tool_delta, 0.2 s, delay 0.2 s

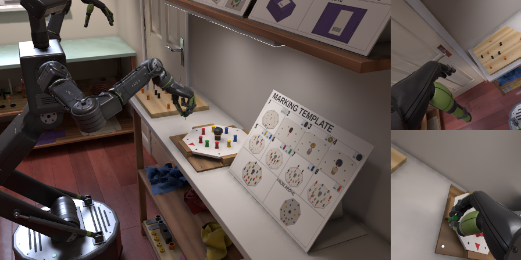R -42 590 1420, 8 100 1, 97 -8 22, 3, tips 15 37 124, 24 57 125, 6 55 125, -10 42 56, -22 42 51. L -446 342 1885, 0 100 0, -92 0 -38, 96, tips 15 12 123, 21 -106 124, 4 -106 125, -13 -107 122, -28 -104 102. Base. Camera 685, 0 42 91, 100 0 0

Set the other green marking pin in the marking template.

R409525510500498515497t501514496i498493497m500495497r500500500l500500500 L500500500500500500500 B500500500
